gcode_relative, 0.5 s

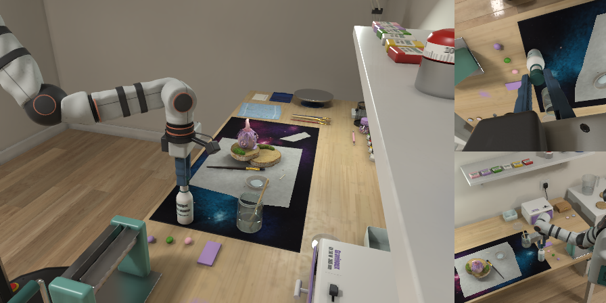R 442 -352 137, -1 0 -100, 65 76 0, 24. Camera 189 -1035 585, 43 78 -45, 88 -47 2

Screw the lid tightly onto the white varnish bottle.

G91 G1 X0.9 Y0.1 Z-6.0 A0.0 B0.0 C0.0 S0.1
